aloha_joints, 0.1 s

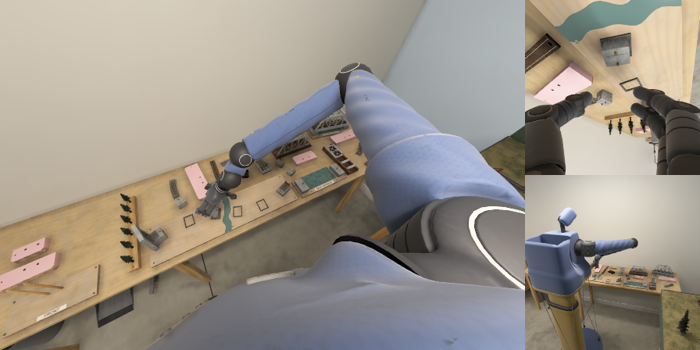R joints 84 33 -116 126 -31 -34 12, 590 72 119, 28 51 -81, -87 49 0, 65, tips 0 -44 176, 15 43 178, -15 43 178. Torso joints 913. Base. Head -21 52. Camera 126 -34 836, 57 -22 -79, -36 -93 0
[1.471, 0.569, -2.027, 2.191, -0.539, -0.590, 0.203, 0.43, 0.000, -0.044, 0.176, 0.015, 0.043, 0.178, -0.015, 0.043, 0.178, 0.913, 0.000, 0.000, 0.000, -0.366, 0.910]

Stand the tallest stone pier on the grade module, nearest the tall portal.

[1.479, 0.466, -1.984, 2.153, -0.639, -0.683, 0.530, 0.43, 0.000, -0.045, 0.176, 0.015, 0.043, 0.178, -0.015, 0.043, 0.178, 0.913, 0.000, 0.000, 0.000, -0.365, 0.910]
